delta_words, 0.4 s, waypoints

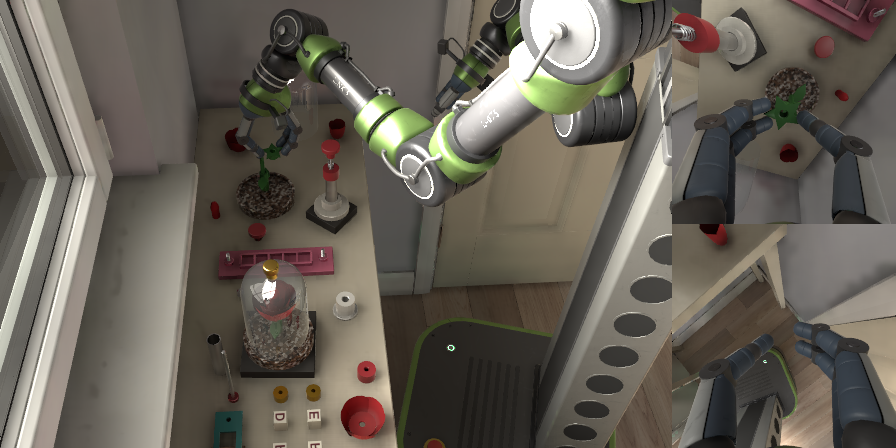R 213 964 1212, -38 90 23, 52 0 85, 22, tips 0 -20 145, 12 19 147, -12 19 147. L -125 907 1019, 3 100 0, -94 3 -34, 27, tips 0 23 145, 12 -23 147, -12 -20 146. Base. Camera 1795, 0 74 67, 100 1 0

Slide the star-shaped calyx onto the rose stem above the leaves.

R right 0 open 1t500500500i500500500m500500500 L right 1 up 5 away 29 cw 2 close 15t500492498i500507498m500505498 B500500500
